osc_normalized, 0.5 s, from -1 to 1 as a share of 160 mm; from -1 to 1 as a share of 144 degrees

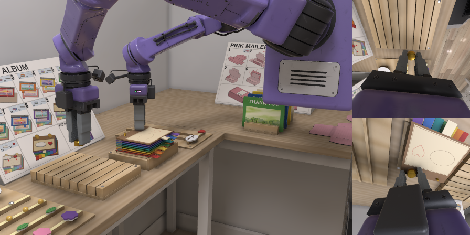R 531 -96 57, 0 0 -100, -37 93 0, 33. L 536 207 102, 0 0 -100, -97 23 0, 23. Base. Camera -8 974 400, 35 -90 -26, -93 -37 1

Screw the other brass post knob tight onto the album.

[0.000, 0.000, 0.000, 0.000, 0.000, 0.093, 0.30, 0.000, 0.000, 0.000, 0.000, 0.000, 0.000, 1.00, 0.000, 0.000, 0.000]
